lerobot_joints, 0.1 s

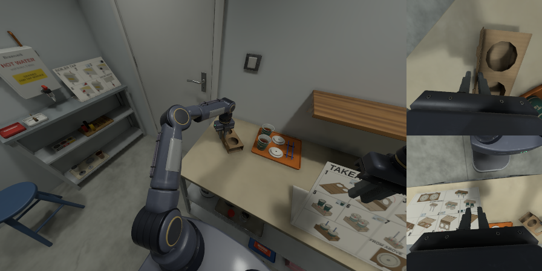R joints -10 -1 6 92 -19 95 16, 356 -235 318, 0 0 -100, 0 100 0, 14. L joints 13 56 28 57 -45 77 -117, 626 232 59, 0 0 -100, 71 -70 0, 16. Torso joints 427. Base. Camera 43 40 663, 62 35 -70, 49 -87 0
{"right_j1.pos": -9.7, "right_j2.pos": -1.0, "right_j3.pos": 6.5, "right_j4.pos": 91.6, "right_j5.pos": -19.1, "right_j6.pos": 94.9, "right_j7.pos": 15.6, "right_grip.pos": 13, "left_j1.pos": 12.7, "left_j2.pos": 56.4, "left_j3.pos": 28.4, "left_j4.pos": 56.6, "left_j5.pos": -44.7, "left_j6.pos": 77.3, "left_j7.pos": -117.4, "left_grip.pos": 15, "t1.pos": 426.6, "forward.pos": 0.0, "left.pos": 0.0, "turn_left.pos": 0.0}

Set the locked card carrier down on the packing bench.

{"right_j1.pos": -9.7, "right_j2.pos": -0.9, "right_j3.pos": 6.5, "right_j4.pos": 91.6, "right_j5.pos": -19.1, "right_j6.pos": 94.8, "right_j7.pos": 15.6, "right_grip.pos": 13, "left_j1.pos": 12.4, "left_j2.pos": 56.2, "left_j3.pos": 28.5, "left_j4.pos": 56.2, "left_j5.pos": -44.5, "left_j6.pos": 78.0, "left_j7.pos": -117.5, "left_grip.pos": 15, "t1.pos": 426.6, "forward.pos": 0.0, "left.pos": 0.0, "turn_left.pos": 0.0}
